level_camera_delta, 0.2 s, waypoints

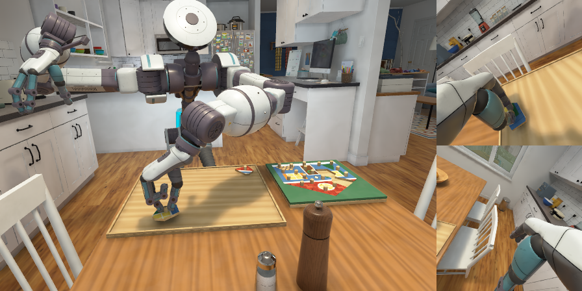R -529 96 780, 0 100 0, -29 0 -96, 119, tips 21 -14 152, 30 130 154, 6 130 155. L -158 355 593, 1 100 0, 96 -1 27, 0, tips 21 -43 153, 25 -70 156, 8 -55 85. Base. Camera 407, -1 31 95, 100 4 0

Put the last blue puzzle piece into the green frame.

R500500501t500500500i500500500 L512473507501497500501t501490497i502511497m500500496 B500500500
